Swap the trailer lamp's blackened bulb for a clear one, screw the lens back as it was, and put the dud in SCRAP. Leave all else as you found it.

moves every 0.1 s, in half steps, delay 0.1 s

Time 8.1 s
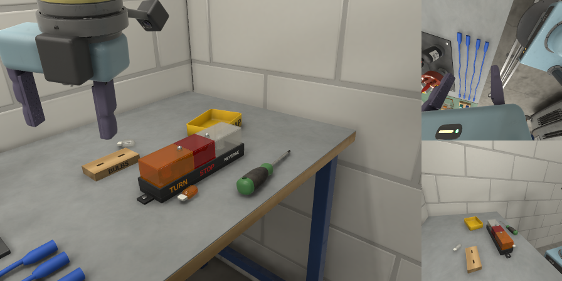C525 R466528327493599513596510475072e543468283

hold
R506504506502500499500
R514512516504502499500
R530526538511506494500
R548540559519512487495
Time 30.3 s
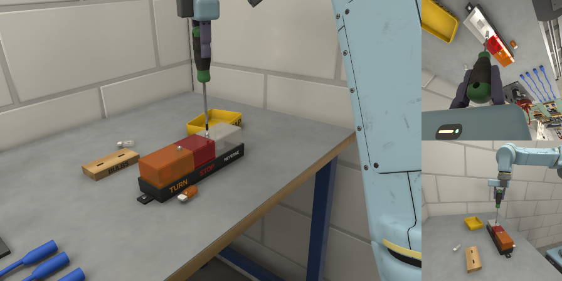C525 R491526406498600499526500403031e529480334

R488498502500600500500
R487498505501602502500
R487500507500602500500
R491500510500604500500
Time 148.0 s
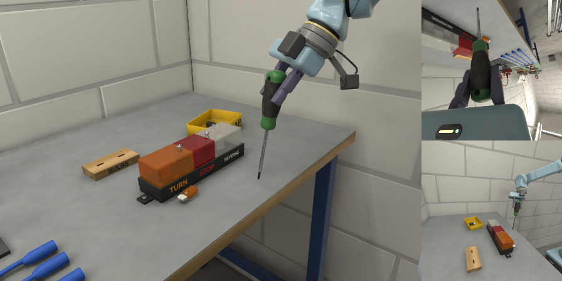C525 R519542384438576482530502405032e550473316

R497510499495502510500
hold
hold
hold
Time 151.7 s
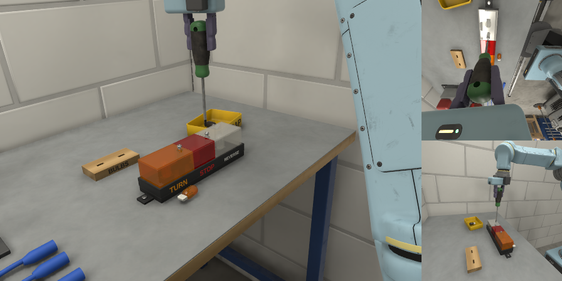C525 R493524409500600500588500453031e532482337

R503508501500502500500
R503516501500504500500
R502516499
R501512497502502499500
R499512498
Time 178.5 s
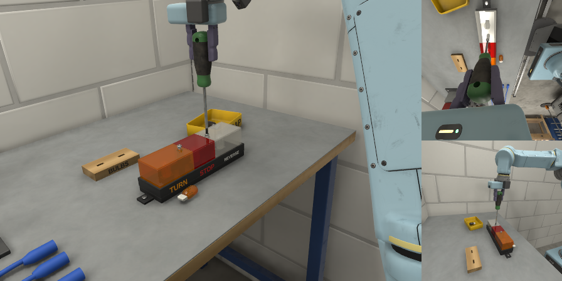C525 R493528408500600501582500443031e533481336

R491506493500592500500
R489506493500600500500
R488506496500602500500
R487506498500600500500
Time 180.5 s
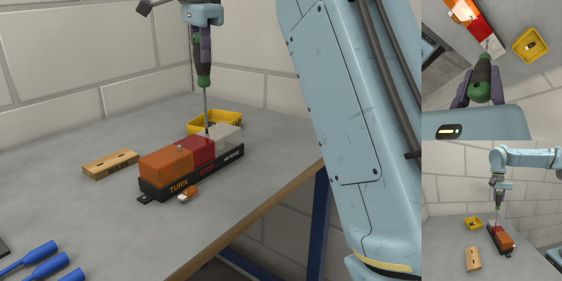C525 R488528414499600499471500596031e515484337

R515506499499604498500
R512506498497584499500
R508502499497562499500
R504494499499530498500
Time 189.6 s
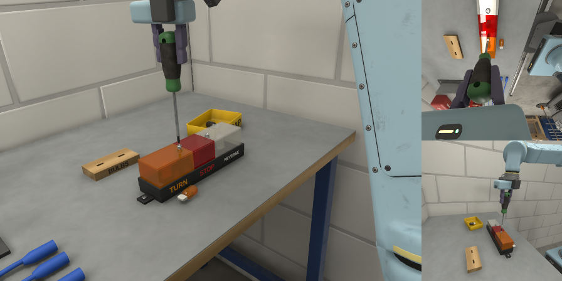C525 R480526395500600501587501451031e529477328

R500512500500508500500
R499510496500526500500
R496508495500550500500
R491508493500574500500
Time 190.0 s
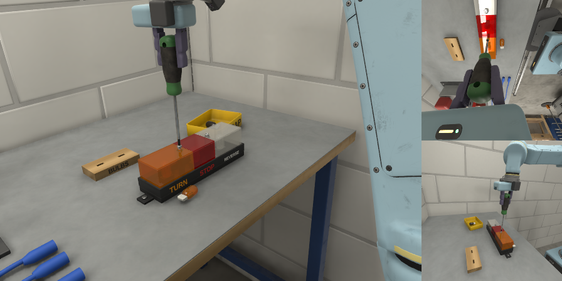C525 R480527394500600501583501444031e529477328

R489508493500592500500
R487508494500600500500
R488508496501602502500
R487508498501602502500
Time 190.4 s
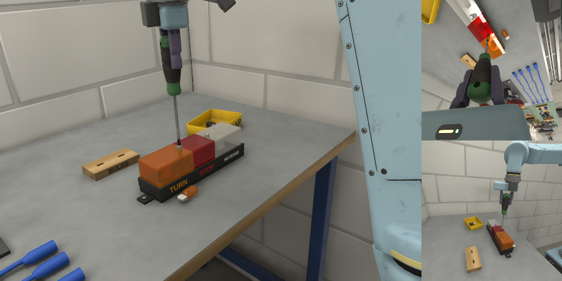C525 R478527393501600501533500406031e526476326

R485508501500602500500
R485508505500604500500
R487508507501604502500
R489508510500606500500
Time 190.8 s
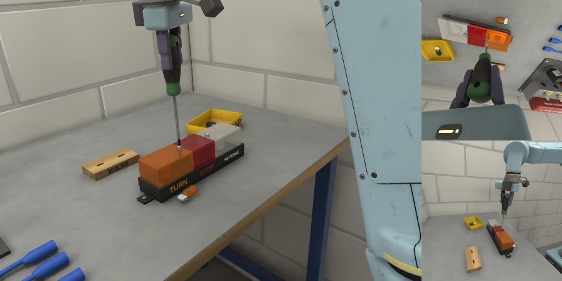C525 R475527392501600500460501409031e522477325

R489508512500604500500
R492508513500606500500
R495508515500606500500e489508510
R497508516500606500500
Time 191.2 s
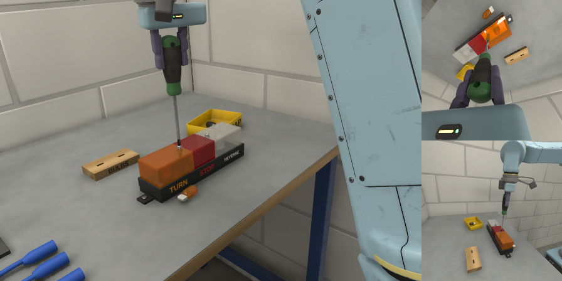C525 R473527394500600499407500464031e519478326

R500508517500608500500
R502506516499610498500
R505506515499612498500
R509506514500610500500
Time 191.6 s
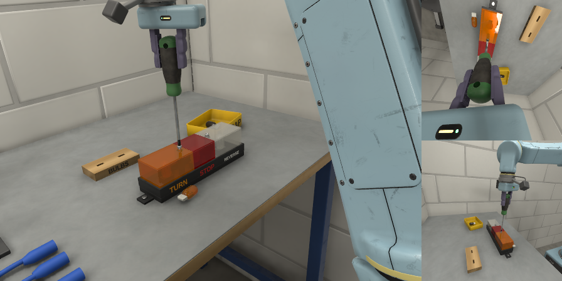C525 R473528397500600499409500542031e516479328

R513506512500612500500
R512506511498612501500
R513506508500612500500
R514506504499610498500
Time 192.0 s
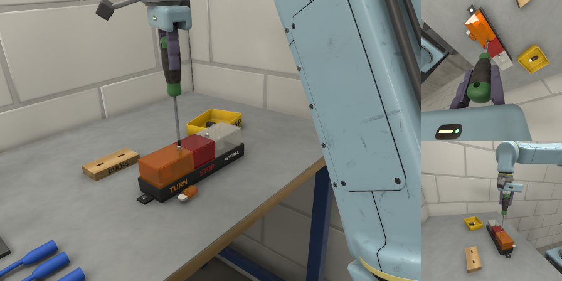C525 R475528400498600500468500595031e514480327

R513506502498604501500
R513506500498586501500
R508506497500564500500
R503496497499536498500
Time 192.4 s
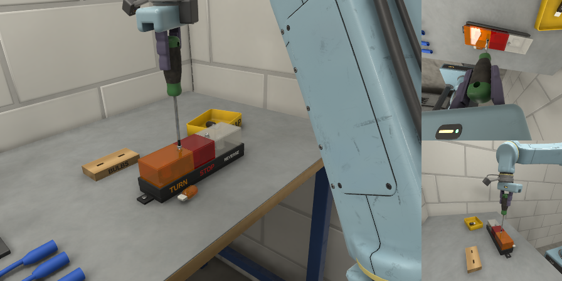C525 R478528400498600500541501591031e512479325

R500488500500508500500
R498488501500478500500
R496492501500450500500
R490498501499424498500
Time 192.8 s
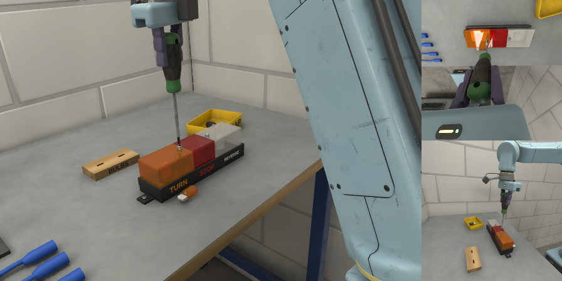C525 R478526400499600501549500587031e512479325

R485498501500406500500
R484500497500396500500e511502513
R486502496499394498500e513502512
R489500493501392497500
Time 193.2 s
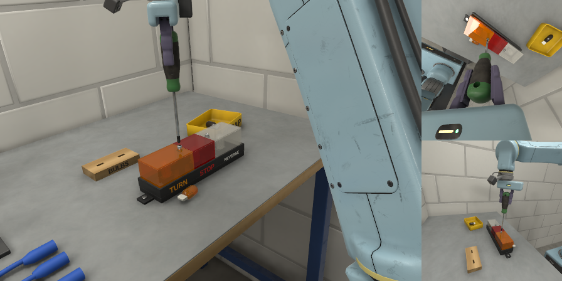C525 R475526400499600499485500599031e513480327

R488500491500390500500
R491498486500390500500
R495500485500390500500
R497500484500392500500
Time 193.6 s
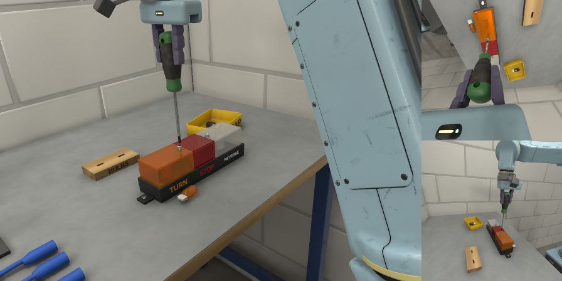C525 R473526398500600499417500556031e515479328

R500500487501392497500
R502500487501394497500
R505498485500396500500
R509500488500396500500
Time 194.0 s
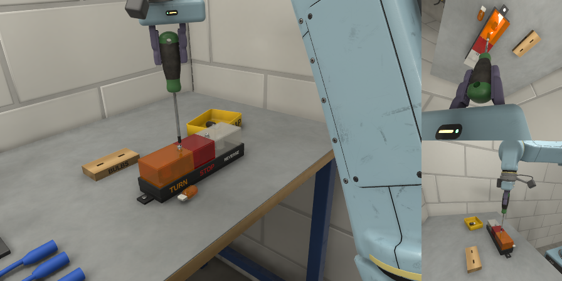C525 R473526395501600499402501479031e518478327

R511500490500396500500
R510500492500398500500
R513498495502398499500
R514500497502400499500e522498501
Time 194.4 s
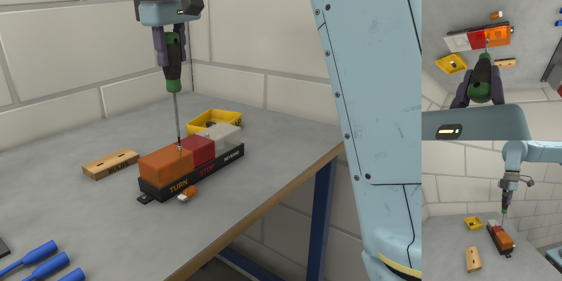C525 R475526393501600500445500417031e521477325

R515500499500398500500e522498503
R514500504499400498500e517498505
R512500504501398497500e515500505
R511500507500400500500
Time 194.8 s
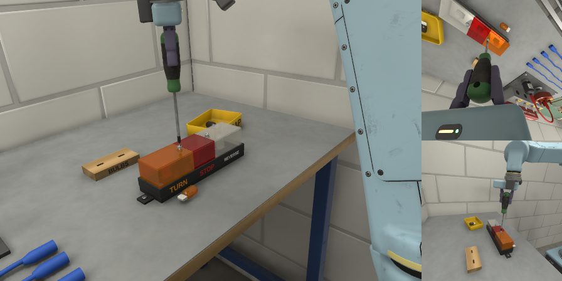C525 R478526393501600501518501402031e526476326

R512500509500400500500
R508500510500414500500
R505498507500432500500
R502498506500458500500
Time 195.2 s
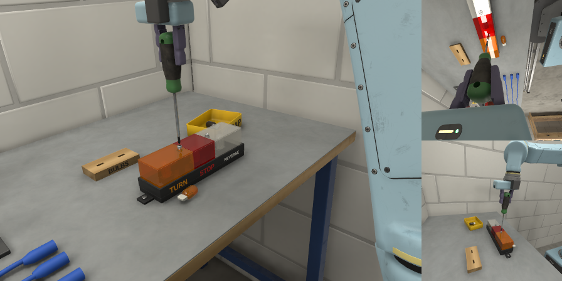C525 R480526394500600501577501437031e528477327

R501500502500484500500
hold
hold
hold
